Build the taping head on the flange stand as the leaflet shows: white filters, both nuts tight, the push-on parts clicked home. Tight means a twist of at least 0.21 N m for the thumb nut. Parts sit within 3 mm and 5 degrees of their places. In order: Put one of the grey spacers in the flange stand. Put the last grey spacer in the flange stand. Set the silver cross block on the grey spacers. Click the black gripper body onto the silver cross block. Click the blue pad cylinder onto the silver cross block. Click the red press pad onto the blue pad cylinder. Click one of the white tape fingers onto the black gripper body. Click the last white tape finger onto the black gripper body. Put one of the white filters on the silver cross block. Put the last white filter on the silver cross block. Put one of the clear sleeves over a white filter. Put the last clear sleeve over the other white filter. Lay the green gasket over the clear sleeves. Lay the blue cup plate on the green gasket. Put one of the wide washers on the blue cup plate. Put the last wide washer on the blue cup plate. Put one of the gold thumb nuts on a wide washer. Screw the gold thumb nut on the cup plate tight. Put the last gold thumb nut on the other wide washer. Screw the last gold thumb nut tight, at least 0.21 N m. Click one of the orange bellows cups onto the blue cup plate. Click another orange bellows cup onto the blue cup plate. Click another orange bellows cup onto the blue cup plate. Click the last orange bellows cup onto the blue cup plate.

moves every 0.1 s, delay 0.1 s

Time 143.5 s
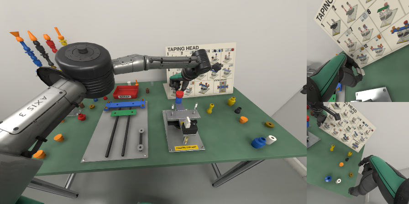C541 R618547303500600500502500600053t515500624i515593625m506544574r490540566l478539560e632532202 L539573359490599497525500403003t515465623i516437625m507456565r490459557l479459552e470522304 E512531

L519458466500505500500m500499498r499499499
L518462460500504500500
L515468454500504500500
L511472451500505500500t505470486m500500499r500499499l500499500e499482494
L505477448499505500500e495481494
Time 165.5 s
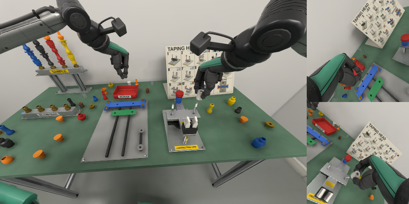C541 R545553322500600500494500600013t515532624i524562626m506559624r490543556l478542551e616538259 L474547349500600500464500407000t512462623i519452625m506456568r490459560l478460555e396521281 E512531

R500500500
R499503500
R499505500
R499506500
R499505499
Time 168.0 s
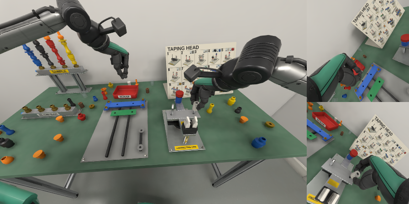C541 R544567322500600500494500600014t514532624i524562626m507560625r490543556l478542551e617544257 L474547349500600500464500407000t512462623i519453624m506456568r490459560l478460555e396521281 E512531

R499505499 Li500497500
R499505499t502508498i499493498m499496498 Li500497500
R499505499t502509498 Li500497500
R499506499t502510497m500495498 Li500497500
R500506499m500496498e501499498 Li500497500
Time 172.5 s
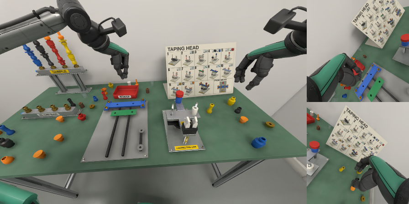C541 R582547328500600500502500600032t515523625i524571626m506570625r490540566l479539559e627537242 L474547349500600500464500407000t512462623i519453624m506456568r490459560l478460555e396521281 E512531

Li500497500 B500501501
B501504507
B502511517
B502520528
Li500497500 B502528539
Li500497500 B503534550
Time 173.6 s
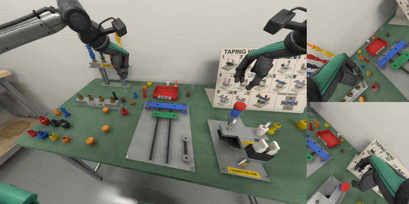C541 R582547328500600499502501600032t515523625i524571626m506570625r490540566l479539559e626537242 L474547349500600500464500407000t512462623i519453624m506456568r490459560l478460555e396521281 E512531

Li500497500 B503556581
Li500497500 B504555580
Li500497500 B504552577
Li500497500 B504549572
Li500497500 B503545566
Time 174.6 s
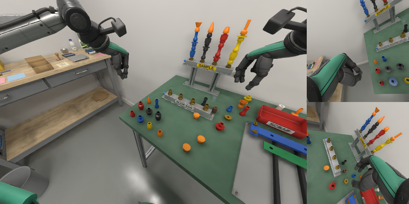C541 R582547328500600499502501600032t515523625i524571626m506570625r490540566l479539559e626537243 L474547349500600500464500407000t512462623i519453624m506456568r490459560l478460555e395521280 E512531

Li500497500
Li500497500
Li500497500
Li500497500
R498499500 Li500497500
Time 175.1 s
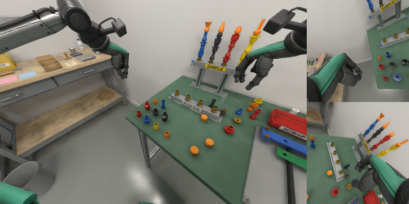C541 R582547328500600500502500600032t515523625i524571626m506570625r490540566l479539559e626537242 L474547349500600500464500407000t512462623i519453624m506456568r490459560l478460555e396521281 E512531

Li500497500
Li500497500
Li500497500
Li500497500
Li500497500
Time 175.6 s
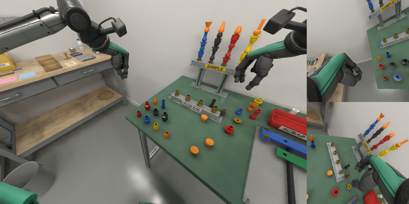C541 R582547328500600500502500600032t515523625i524571626m506570625r490540566l479539559e626537242 L474547349500600500464500407000t512462623i519453624m506456568r490459560l478460555e396521281 E512531

Li500497500
Li500497500 E486497
Li500497500 E460491
Li500497500 E425483
Li500497500 E393476
Li500497500 E368470
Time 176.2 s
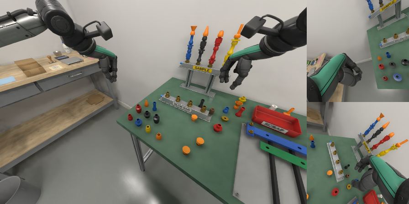C538 R556548343500600500478500598032t515523625i524571626m506570625r490540566l479539559e619538270 L446548338500600500487500401000t512462623i519453624m506456568r490459560l478460555e386522252 E498528

Li500497500 E356468
Li500497500 E356468
Lt501498499i500497500 E370471
Li500497500 E397477
Li500497500 E433485
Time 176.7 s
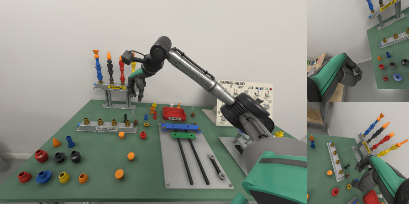C527 R476551348500600500423500564032t515523625i524571626m506570625r490540566l479539559e571542330 L392551278500600500550500413000t512462623i519453624m506456568r490459560l478460555e396525174 E460519

Li500497500
Li500497500
Li500497500
Li500497500
Lt501497499
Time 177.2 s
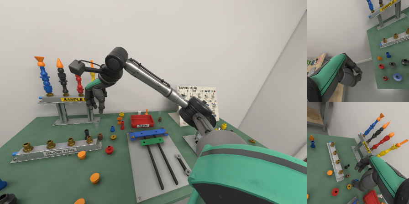C524 R456553341500600500414500550032t515523625i524571626m506570625r490540566l479539559e552543339 L385553257500600500564500423000t512462623i519453624m506456568r490459560l478460555e407526156 E450517

hold
Rm500501500
R503498507500503500500t500496500i500504500m500504500
R507497516500507500500
R513501528500512500500
R518508539500516500500 Li500497500
R520515545500518500500 Li500497500
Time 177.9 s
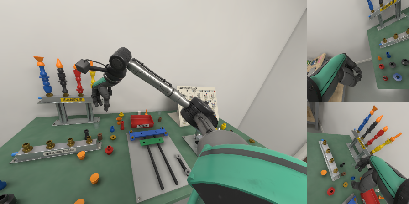C524 R461554355500600499425501566040t515519625i524575626m506574625r490540566l479539559e556543339 L385553257500600500564500423000t512462623i519453624m506456568r490459560l478460555e407526156 E450517

R520519547501518500500 Li500497500
R520521547501519500500 Li500497500
R520521546501519500500 Li500497500
R520521546501519500500 Li500497500
R520522546501519500500e505501499 Lt502497500i500497500
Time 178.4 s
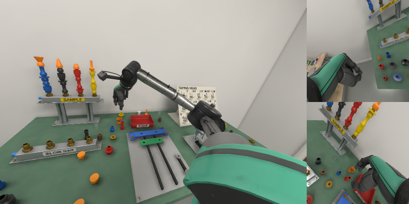C524 R471564377500600499448501586040t515519625i524575626m506574625r490540566l479539559e562546337 L385553257500600500564500423000t512462623i519453624m506456568r490459560l478460555e407526156 E450517

R520522546501519500500 Li500497500
R520523545501519500500 Li500497500
R519523544501519500500 Li500497500
R519524545501519500500 Li500497500
R519524545501519500500 Li500497500
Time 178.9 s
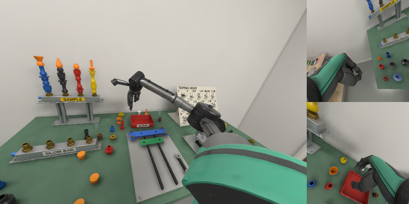C524 R482578403500600499484500599040t515519625i524575626m506574625r490540566l479539559e560548338 L385552257500600500564500423000t512462623i519453624m506456568r490459560l478460555e407526156 E450517

R518525544501519500500 Li500497500
R518526542501519500500 Li500497500
R517526540501518500500 Li500497500
R514523533501515500500 Li500497500
R509519522501511500500 Li500497500
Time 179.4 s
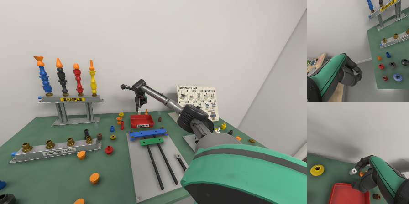C524 R491591423500600499515501599040t515519625i524575626m506574625r490540566l479539559e549551338 L385552257500600500564500423000t512462623i519453624m506456568r490459560l478460555e407526155 E450517

R504511511501506500500e490499500 Li500497500
R500504504 Li500497500
Li500497500
Li500497500
Li500497500
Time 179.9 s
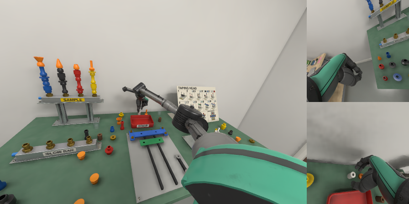C524 R491593425500600500518500598040t515519625i524575626m506574625r490540566l479539559e546551339 L385553257500600500564500423000t512462623i519453624m506456568r490459560l478460555e407526156 E450517

R500505501 Li500497500
R500512503 Li500497500
R500516503 Li500497500
R500516502 Li500497500
R499511500 Li500497500
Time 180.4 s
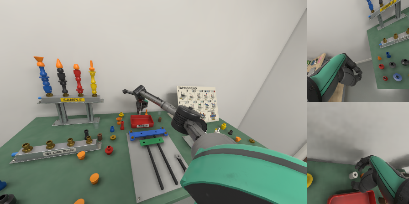C524 R491599426500600500518500598040t515519625i524575626m506574625r490540566l479539559e545553338 L385553257500600500564500423000t512462623i519453624m506456568r490459560l478460555e407526156 E450517

R500505500 Li500497500
Li500497500
Li500497500
Rt500503500i500498500m500499500 Li500497500
Rt500509500i500492500m500493500 Li500497500
R500500500t500513500i500487500m500488500 Li500497500
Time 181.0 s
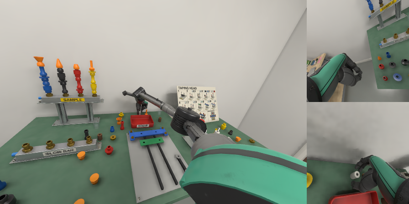C524 R491601426500600500518500598035t515522625i524572626m506573625r490540566l479539559e545554338 L385553257500600500564500423000t512462623i519453624m506456568r490459560l478460555e407526156 E450517

Rt500508500i500491500m500491500 Li500497500
Rt500506499i499497499m500498499 Li500497500
R500500499t500502500i499497500m500498500 Li500497500
Rt500502499i499497499 Li500497500
R501500500t500506498i500495499m500495499r500501498l500500499 Li500497500
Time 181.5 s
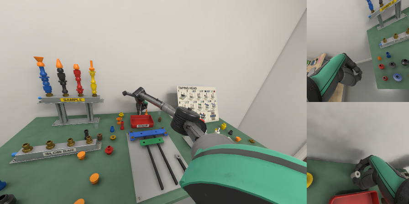C524 R491601426500600500518500598017t515531625i523563626m506564625r490540566l479539559e545554338 L385553257500600500564500423000t512462623i519453624m506456568r490459560l478460555e407526156 E450517

Rt500505498i500497499m500497499r500500497l501500497 Li500497500
Li500497500
Rt501506499i499497500r500500497 Li500497500
Rt501507498i499496499m500497499r500500497l500500498 Li500497500
Rl500500498 Li500497500
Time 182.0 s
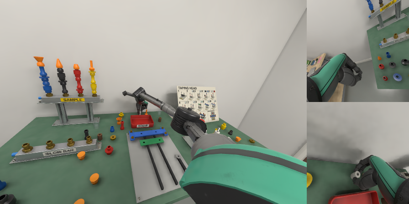C524 R491601426500600500518500598014t515532624i524562625m506562625r490540561l479539556e545554338 L385553257500600500564500423000t512462623i519453624m506456568r490459560l478460555e407526156 E450517

Rt501507498r500500497l500501498 Li500497500
R500491499500499500500l501501498 Li500497500
R501480499500496500500 Li500497500
R505468496500491500500r500501498l500501498
R510460492500485500500
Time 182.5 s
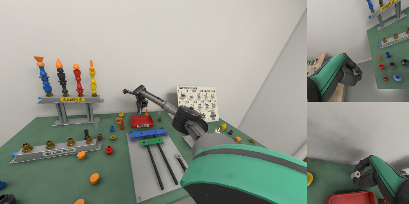C524 R493592425500600500509500600014t515532624i524562625m506562625r490541558l479540553e548552339 L385553257500600500564500423000t512462623i519453624m506456568r490459560l478460555e407526156 E450517

R517458486500482500500m500496499
R523461481500480500500t501509498i499495499r499501499l500501499
R528467476499480500500m500495498 Li500497500
R532472474499480500500t501510497i499494498 Li500497500
R534476472499480500500r500501499 Li500497500
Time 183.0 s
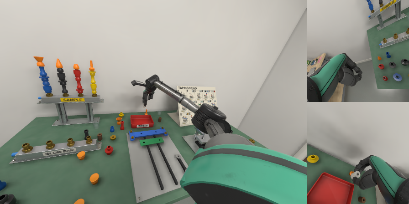C524 R506574414500600501474499597014t515533624i523561625m506562625r490542557l478542551e571546335 L385553257500600500564500423000t512462623i519453624m506456568r490459560l478460555e407526156 E450517

R535479471499480500500 Li500497500
R536482469498480500500r500501499 Li500497500
R537484469498480501500 Li500497500
R538486469498480501500e539485469 Li500497500
R538487469499480500500 Li500497500
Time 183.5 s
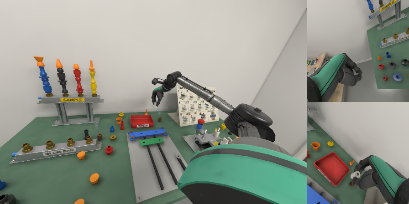C524 R525565399500600501441499581014t515533624i523561625m506562625r490543556l478542551e594537321 L385553257500600500564500423000t512462623i519453624m506456568r490459560l478460555e407526156 E450517

R538489468499480500500 Li500497500
R538490468498479500500 Li500497500
R538490469498479501500 Li500497500
R538492469499480501500 Li500497500
R539493468499480500500 Li500497500
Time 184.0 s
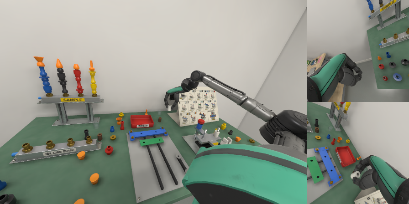C524 R543560384500600501418499558014t515533624i523561625m506562625r490543556l478542551e608533303 L385553257500600500564500423000t512462623i519453624m506456568r490459560l478460555e407526156 E450517

R539493468499480500500e514507475 Li500497500
R538493468498480500500 Li500497500
R538495468498480500500 Li500497500
R539496469499480500500 Li500497500
R539496468499480500500 Li500497500
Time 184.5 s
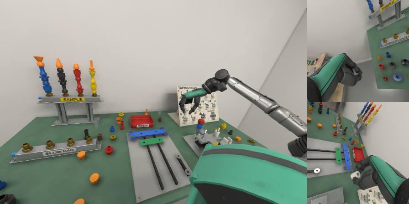C524 R563557367500600501403500525014t515533624i523561625m506562625r490543556l478542551e615537290 L385553257500600500564500423000t512462623i519453624m506456568r490459560l478460555e407526156 E450517

R539498468498480500500 Li500497500
R537499470498481500500 Li500497500
R531502476499484500500 Li500497500
R522505482499488500500 Li500497500
R513505490499492500500 Li500497500
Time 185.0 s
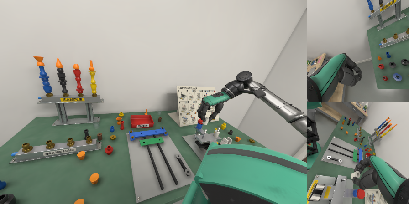C524 R579558353499600501400499495014t515533624i523561625m506562625r490543556l478542551e617540282 L385553257500600500564500423000t512462623i519453624m506456568r490459560l478460555e407526156 E450517

R505502496t501509498i499495499 Li500497500
Rt501507499i500496499m500497499 Li500497500
R500500500499500499500 Li500497500
Rt501507498 Li500497500
R500501500 Li500497500
